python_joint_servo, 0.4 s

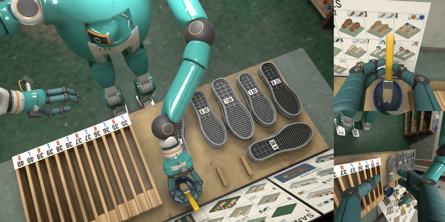R joints 74 94 -42 112 140 -70 -53, 397 -204 307, 1 71 -70, -1 70 71, 36, tips 0 -27 146, 12 26 147, -12 26 147. L joints 106 27 -94 57 -132 49 -11, 772 27 184, 83 0 -55, 0 -100 -1, 10, tips 0 13 145, 12 -14 146, -12 -14 146. Torso joints 464. Base. Camera 842 -56 1118, -35 13 -93, 38 92 -2
right.servo_j([1.284, 1.648, -0.736, 1.960, 2.446, -1.230, -0.930])
right.gripper.move(0.036)
right.move_thumb(0.000, -0.027, 0.146)
right.move_index(0.012, 0.026, 0.147)
right.move_middle(-0.012, 0.026, 0.147)
left.servo_j([1.855, 0.463, -1.647, 1.001, -2.304, 0.864, -0.188])
left.gripper.move(0.010)
left.move_thumb(0.000, 0.013, 0.145)
left.move_index(0.012, -0.014, 0.146)
left.move_middle(-0.012, -0.014, 0.146)
torso.move(0.464)
base.move(0.000, 0.000, 0.000)

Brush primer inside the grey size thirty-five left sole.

left.servo_j([1.852, 0.460, -1.647, 0.994, -2.307, 0.858, -0.188])
left.gripper.move(0.000)
left.move_thumb(0.000, -0.010, 0.133)
left.move_index(0.012, 0.004, 0.138)
left.move_middle(-0.012, 0.004, 0.139)
